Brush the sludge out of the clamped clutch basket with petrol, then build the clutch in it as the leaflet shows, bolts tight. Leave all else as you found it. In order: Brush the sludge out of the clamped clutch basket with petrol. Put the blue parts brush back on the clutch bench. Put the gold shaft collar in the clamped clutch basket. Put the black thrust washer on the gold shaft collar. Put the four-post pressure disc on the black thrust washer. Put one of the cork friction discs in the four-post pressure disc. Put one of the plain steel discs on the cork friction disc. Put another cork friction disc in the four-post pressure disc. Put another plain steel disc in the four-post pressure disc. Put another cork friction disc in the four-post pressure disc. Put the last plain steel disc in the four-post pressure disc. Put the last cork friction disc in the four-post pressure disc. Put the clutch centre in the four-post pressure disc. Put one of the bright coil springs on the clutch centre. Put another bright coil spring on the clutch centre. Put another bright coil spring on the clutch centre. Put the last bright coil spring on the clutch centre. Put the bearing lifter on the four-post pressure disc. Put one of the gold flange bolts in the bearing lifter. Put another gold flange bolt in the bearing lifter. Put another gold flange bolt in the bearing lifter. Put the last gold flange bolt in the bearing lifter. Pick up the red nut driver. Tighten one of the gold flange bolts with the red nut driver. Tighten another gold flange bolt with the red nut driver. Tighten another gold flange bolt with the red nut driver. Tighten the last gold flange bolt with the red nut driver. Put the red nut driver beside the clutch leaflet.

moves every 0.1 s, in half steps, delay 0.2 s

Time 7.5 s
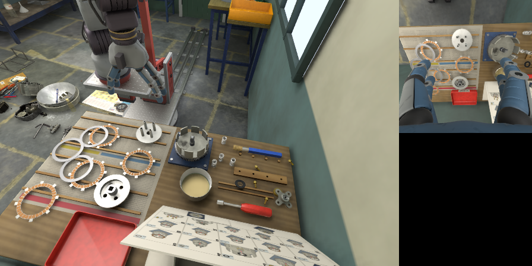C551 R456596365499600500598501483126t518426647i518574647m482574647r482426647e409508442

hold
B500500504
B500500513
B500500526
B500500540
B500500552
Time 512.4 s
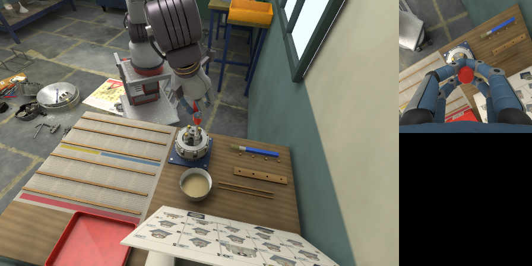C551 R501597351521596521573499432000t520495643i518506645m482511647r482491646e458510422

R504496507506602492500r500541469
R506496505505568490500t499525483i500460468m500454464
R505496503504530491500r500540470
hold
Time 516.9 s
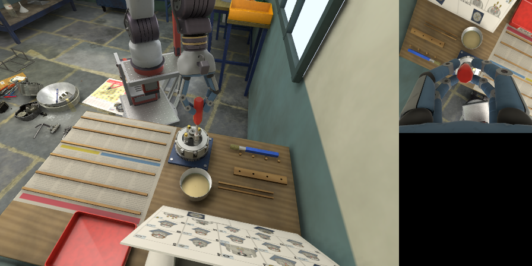C551 R502596351509595469404500471020t519483647i518519646m482517647r482480647e455498446

R498500499500440500500
R498500499500428500500
R498500499498420501500
R497502497498416501500
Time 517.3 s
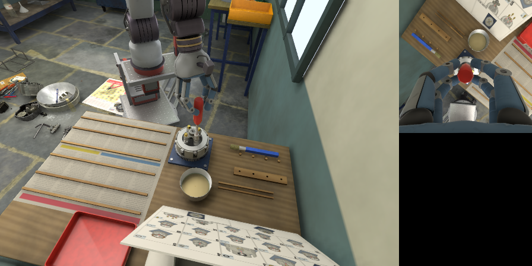C551 R502596351517595473415500447019t519483647i518518646m482517647r482482647e453498445

R497500497500412500500
R499500496500404500500
R501500496500394500500
R501500496500388500500
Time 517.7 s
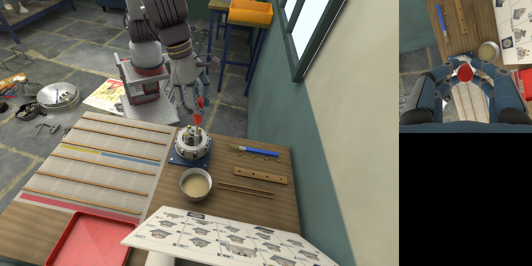C551 R501596351530595488462500408019t519483647i518518646m482517647r482482647e452500440

R501502496500386500500
R501502498500388500500
R503502497500390500500
R502502499500422500500
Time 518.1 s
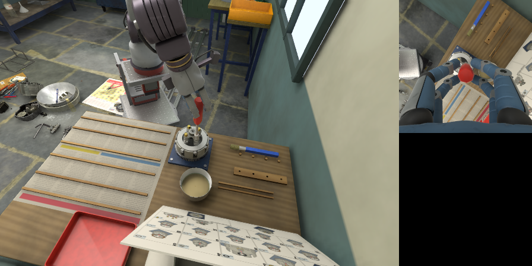C551 R501596351528595516550500413019t519483647i518518646m482517647r482482647e455507427

R502502499500466500500
R500498500
hold
hold
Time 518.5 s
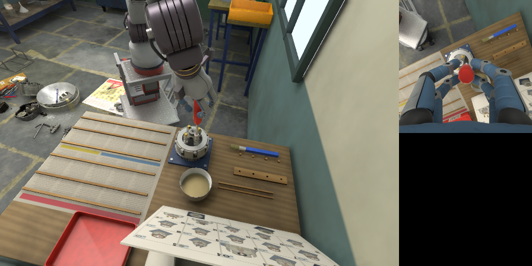C551 R502596351518595527583500445019t519483647i518518646m482517647r482482647e459513419

Rt500502500i500499500m500498500r500502500
Rt500505500i500495500m500495500r500505500
Rm500495500r500505500
Rt500505500i500495500m500494500r500505500
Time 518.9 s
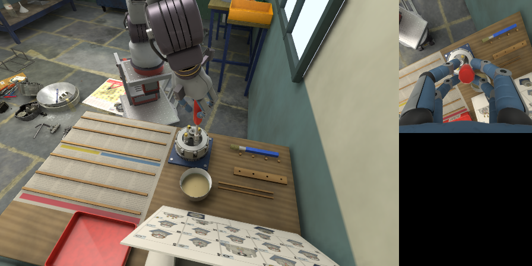C551 R502596351518595527583500444017t519484647i518517646m482517647r482483647e459513419

Rt500505500i500495500m500494500r500505500
Rt500505500i500495500m500494500r500505500
Rt500499500i500498500m500500499r500501500
Rt500512494i500483491m500481490r500518491
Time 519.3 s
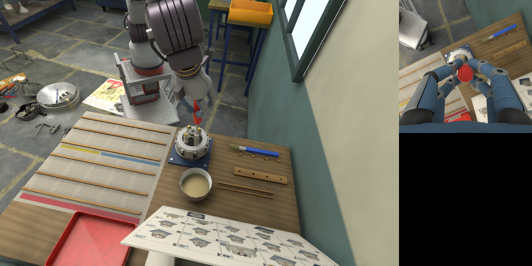C551 R502596351518595527583500444007t519489647i518512647m482512647r482488647e459513419

Rt500524485i500467478m500465477r500534478
Rt500533478i500457467m500455466r500544466
Rt499530480i500459469
hold
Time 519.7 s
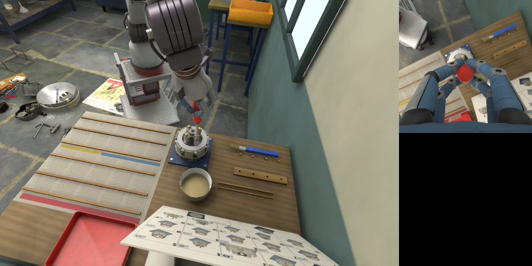C551 R501596351518595527583500444001t520492645i518509645m482509646r482491646e459513419

Ri500460469
hold
hold
hold
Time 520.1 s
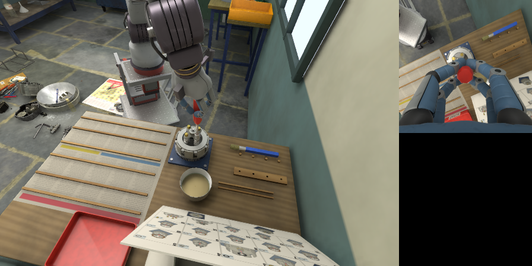C551 R501596351517595525583500445000t520495644i518508645m482509646r482491646e459512420

hold
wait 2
R502498506505512496500
R502498506505524496500
R501498504507540496500
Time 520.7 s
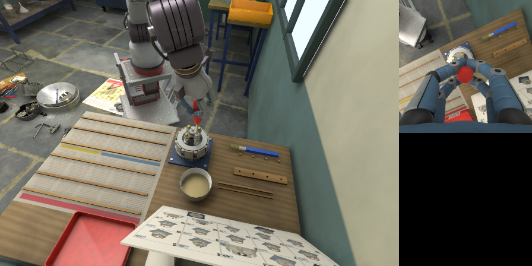C551 R501596351517595524583500444000t521496644i518508645m482509646r482491646e459512420

R501498504507552496500
R502498506507556496500
R502498508507558494500
R502498508508560491500
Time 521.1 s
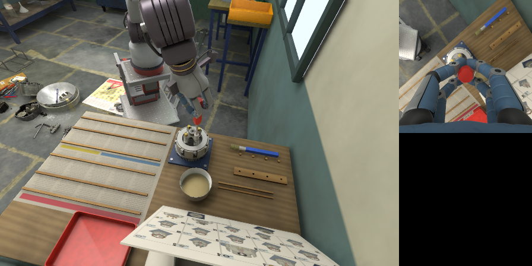C551 R501597350523596517562499422000t521495644i518508645m482508645r482493645e457509424

R504498507508558491500i500460468r500537472
R506498505508538491500t498526482m500456466r500531477
R505496503r500529478
Rr500528479
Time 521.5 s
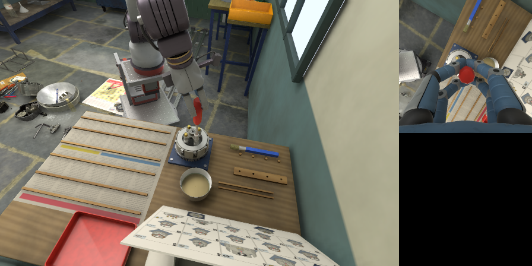C551 R501597351527596507529498404000t520496644i518505645m482511646r482503639e454505430

R502496501505504490500
Ri500461468
hold
R504496501i500462468m500454466
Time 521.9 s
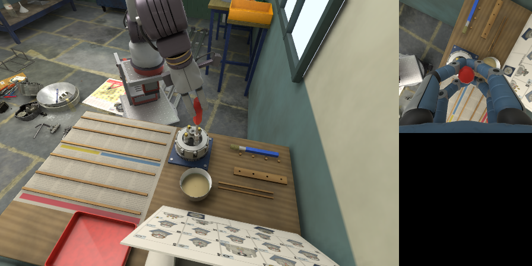C551 R501597351529596507526499404000t520496644i518506646m482511646r482503639e454505430

Rt498518489i500471479m500464477r500518489
Rt499501499i500492494m500486493r500498502
Rt499488502i500509500m500504499r500482507
Rt499487503i500512501m500506500r500478508
Rt498487503i500513501r500475509
Rt498493501i500509501r500476507
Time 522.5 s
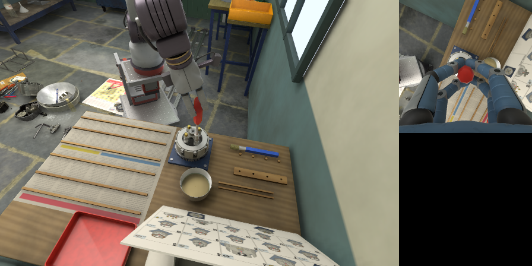C551 R501597351530595508526500403004t520489645i518509646m482513646r482501639e454505430

Ri500503500r500480505
Rt499501499i500499500r500490502
Rt500503499r500504499
R500500500500498500500t500504499r500509498
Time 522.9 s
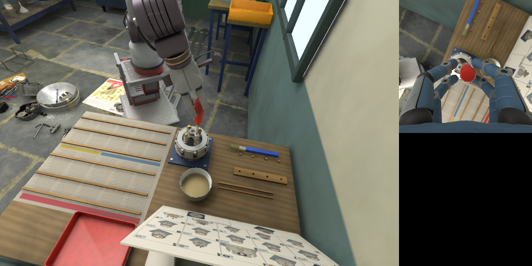C551 R502596351532595508525500403025t518479647i518519647m482517647r482474648e454505430

R499500498500482500500t500503500
R501500498500460500500
R501502498500428500500
R504500499498402501500
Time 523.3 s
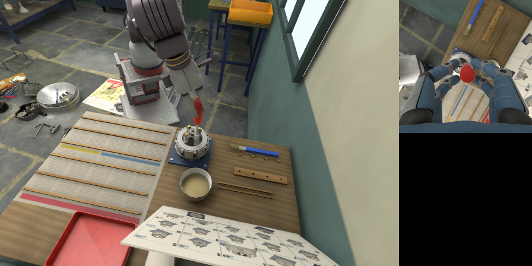C551 R501596351531594511534500406019t518482647i518517647m482517647r482481647e454506429

R503502497498390501500
R504500499501388502500
R504502499501388502500
R504502501500388500500
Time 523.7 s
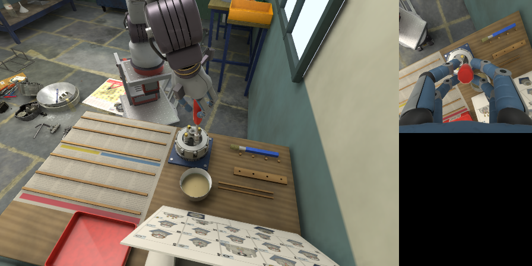C551 R501596351516595528588500453019t518483647i518517647m482517647r482482646e459512420

R504500501500388500500
R504500501500388500500
R505500503500388500500
R503502503498396501500
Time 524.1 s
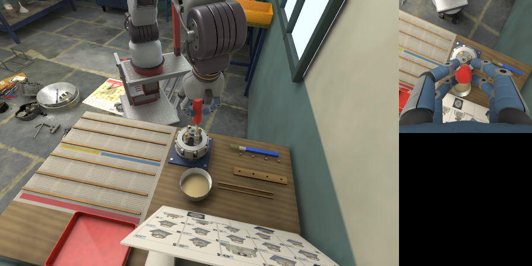C551 R502596351492595532597500524019t518483647i518517647m482518647r482482646e467519415

R502500501498436501500
R500498500500478500500
hold
R500500500500500500500
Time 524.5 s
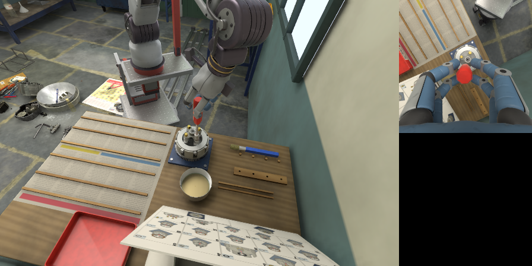C551 R502596351474595519559500581019t518483647i518517647m482518647r482482646e472518419

hold
Rt500503500i500497500m500498500r500502500
Rt500505500i500495500m500495500r500505500
Rt500505500i500495500
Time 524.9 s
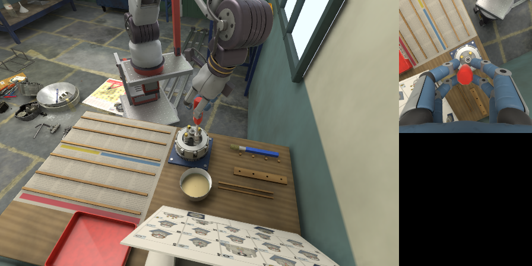C551 R502596351473595519558500581019t518483647i518517647m482518647r482482646e472518419

Rt500505500i500494500m500495500r500505500
Rt500505500i500494500m500495500r500505500
Rt500505500i500494500m500495500r500505500
Rt500503499i500496499m500496499r500503499
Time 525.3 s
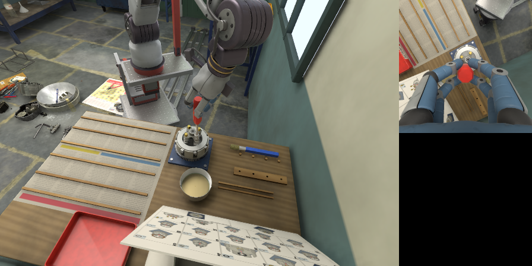C551 R502596351473595519558500581007t518489647i518512647m482513647r482487647e472518419

Rt500515492i500478488m500478488r500521489
Rt500526483i500463474m500463474r500536475
Rt500531478i500457465m500456465r500544466
Rt499528480i500460468m500456466r500544467
Rt499527481i500461469
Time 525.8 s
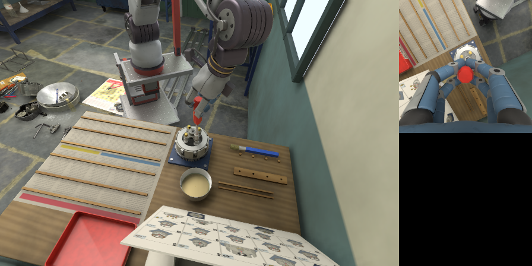C551 R502596351474595519558500581000t519493646i518507646m482512647r482488647e472518419

Rt499526482
hold
hold
hold
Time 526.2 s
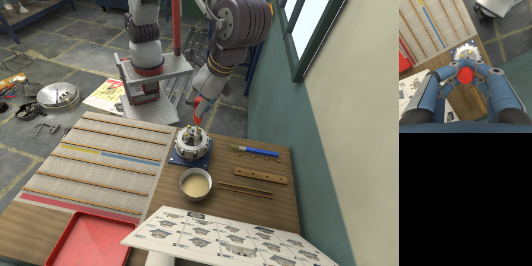C551 R502596351475595518558500581000t519495644i518505645m482512647r482488646e472517419

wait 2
R497500503503504503500
R496500501503514503500
R498500501503526503500
R496500501503542503500
R496500501503552503500
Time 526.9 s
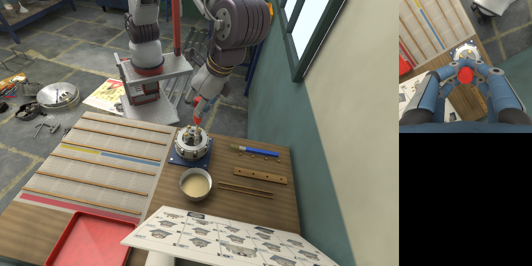C551 R502596351476595520564500577000t520495644i518505645m482512647r482488646e471517419

R494500502503556503500
R494498502506558505500
R495498504507560504500r500541469
R495498506507554504500
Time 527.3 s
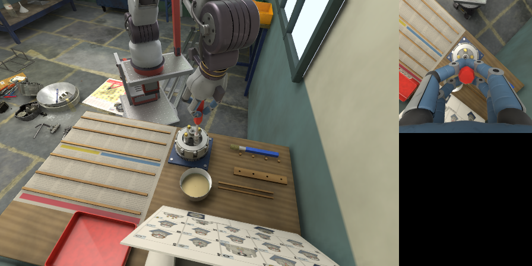C551 R502596350486596526587499550000t520495644i518505645m482512647r482491645e469518417

R496498507508534506500r500539471
Rm500453465
hold
hold
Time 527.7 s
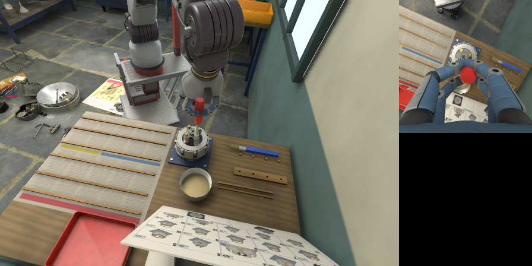C551 R502596350494596528597499524000t519495644i518504645m482514648r482493644e466517416

R500500506509520504500
R500500506509536504500
R498498507511548503500i500462468
R498498507511556503500r500537472
R498498507513560500500r500536473
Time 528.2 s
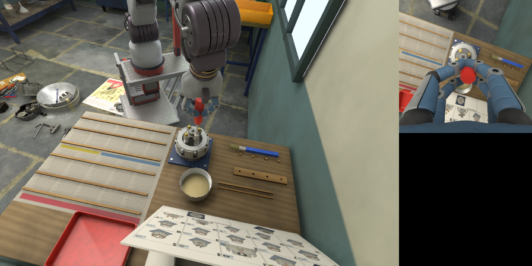C551 R502596350496596528599499517000t519495644i518505646m482513647r482494644e465517416

R500498508513558500500
R500496508515540502500
R502496508515522502500t499527482i500462468
hold
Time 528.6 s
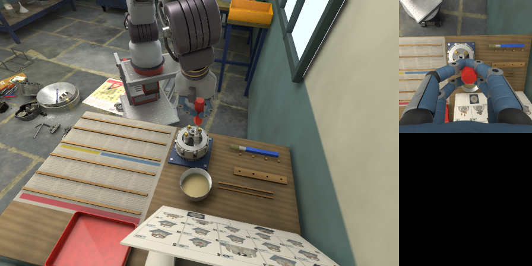C551 R501597350508596526598498478000t519495644i518504645m482514648r482496643e462514418

hold
hold
Rt500519489i500472479m500462476r500525484
Rt500502498i500494495m500484492r500505498
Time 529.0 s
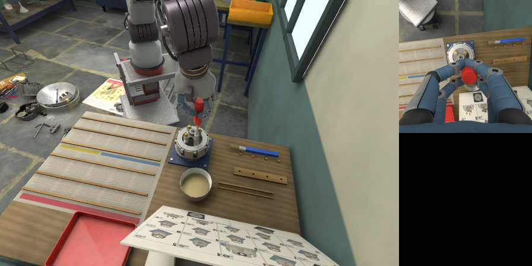C551 R501597350508597525596499473000t519495644i518504645m482514648r482496643e461514419

Rt500489502i500511500m500501498r500489503
Rt500488502i500514501m500503499r500486504
Ri500515501m500502499r500485504
Ri500511501m500503500r500489503
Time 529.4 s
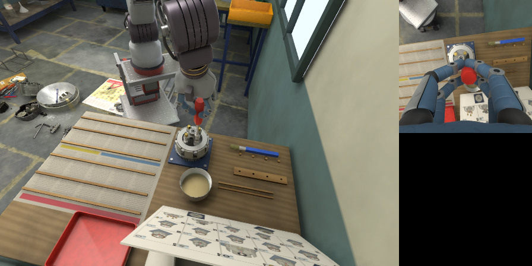C551 R502596351508596527596500472002t519490645i518508645m482515647r482491644e462514419

Ri500503501r500497501
Ri500499500r500502499
Ri500497500r500503499
R500500500500496500500
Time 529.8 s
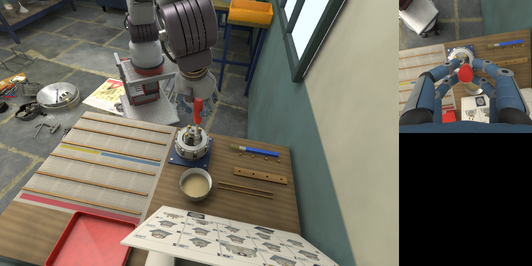C551 R502596351510595530595500469022t519483646i518520647m482518646r482479647e462515417

R500500500500480500500m500499500r500501500
R502500499500458500500
R504502501500428500500
R504502501500402500500
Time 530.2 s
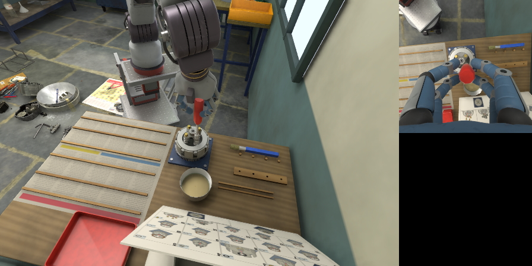C551 R501596351507595532598500479019t519483646i518518647m482518646r482482646e462516416

R504500501500392500500
R503498503500390500500
R503500503498388501500
R503500503498388501500
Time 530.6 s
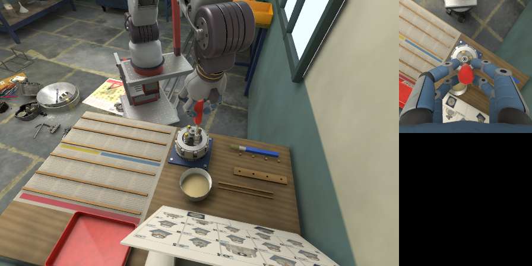C551 R502596351485595529587500549019t519483646i518518647m482517646r482482646e469519415

R503498503498388501500
R501500504500388500500
R501500504500388500500
R499498504498396501500
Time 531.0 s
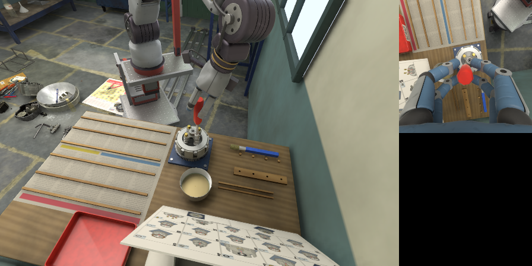C551 R502596351469595507522500598019t519483646i518518647m482517646r482482646e472515422

R499498504498434501500
hold
hold
hold
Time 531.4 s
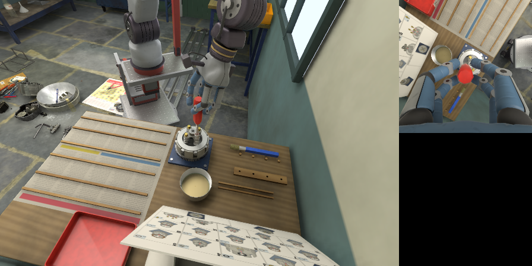C551 R501596351470595488463500593019t519483646i518518647m482517646r482482646e470508432

hold
Rt500501500i500498500m500499500r500501500
Rt500504500i500495500m500496500r500505500
hold
Rt500504500i500495500m500496500r500505500
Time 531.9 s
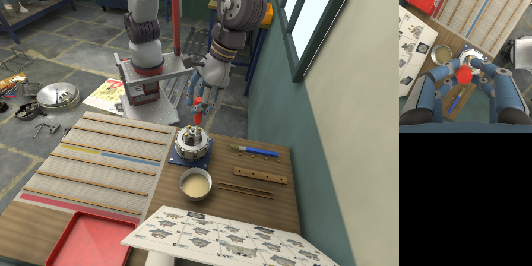C551 R502596351470595488463500593019t519483646i518518647m482517646r482482646e470508432

Rt500504500i500495500m500495500r500505500
Rt500504500i500495500r500505500
Rt500504500i500495500m500495500r500501500
Rt500505498i500491496m500491496r500509496
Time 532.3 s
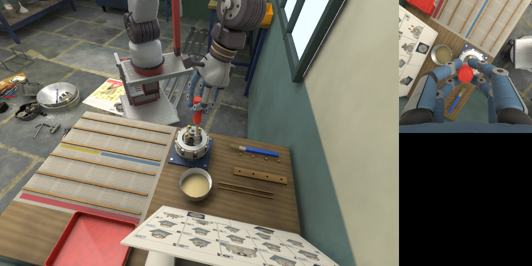C551 R502596351470595488463500593009t519488646i518512647m482512646r482488647e470508432

Rt499517491i500473485m500474486r500527485
Rt499528482i500460471m500461472r500541471
Rt499530480i500458467m500457467r500544466
Rt499527481
